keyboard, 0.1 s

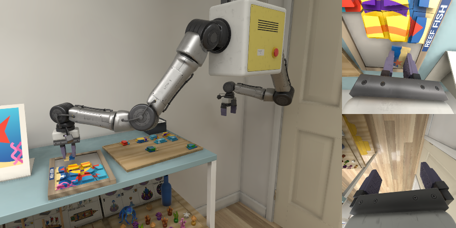R 382 347 1493, 0 100 0, 77 0 64, 94. L -427 362 873, 1 100 1, -94 1 -34, 24. Base. Camera 1287, 0 23 97, 100 2 0

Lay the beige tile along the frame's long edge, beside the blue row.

L> a11 f2 s2 q2 x4
